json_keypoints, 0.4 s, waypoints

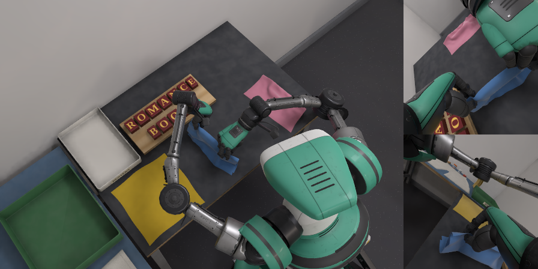R 433 64 89, 0 32 -95, 1 95 32, 0, tips 16 34 123, 23 47 125, 7 50 123, -10 43 56, -22 42 51. L 591 63 88, -1 32 -95, 1 95 32, 0, tips 15 -35 123, 24 -46 124, 6 -46 124, -10 -43 56, -22 -42 51. Base. Camera -13 478 1520, 36 -25 -90, -63 -77 -4
{"right": {"points": [432.9, 24.9, 203.0, 432.4, 54.2, 86.2, 432.6, 73.2, 92.6], "thumb": [15.6, 34.4, 123.4], "index": [23.4, 47.2, 124.7], "middle": [6.5, 49.8, 123.4], "ring": [-10.5, 42.6, 55.9], "little": [-22.1, 42.1, 50.8]}, "left": {"points": [592.0, 24.3, 201.8, 591.4, 72.5, 91.5, 591.1, 53.6, 85.0], "thumb": [15.0, -34.9, 123.5], "index": [24.1, -45.9, 124.3], "middle": [5.9, -45.6, 124.1], "ring": [-10.1, -43.2, 55.8], "little": [-22.1, -42.2, 50.9]}, "base": [0.0, 0.0, 0.000]}

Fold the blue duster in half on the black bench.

{"right": {"points": [434.3, -13.4, 170.4, 433.7, 28.1, 57.3, 433.9, 46.3, 65.8], "thumb": [16.6, 52.1, 117.2], "index": [19.9, 36.8, 120.5], "middle": [5.9, 44.5, 120.7], "ring": [-10.7, 42.6, 55.8], "little": [-21.7, 42.2, 50.9]}, "left": {"points": [590.8, -13.0, 170.7, 591.0, 46.4, 66.0, 590.7, 28.3, 57.6], "thumb": [17.3, -53.9, 116.5], "index": [20.3, -37.4, 120.4], "middle": [4.9, -38.9, 120.5], "ring": [-10.2, -43.5, 55.5], "little": [-21.7, -42.2, 51.0]}, "base": [0.0, 0.1, 0.000]}
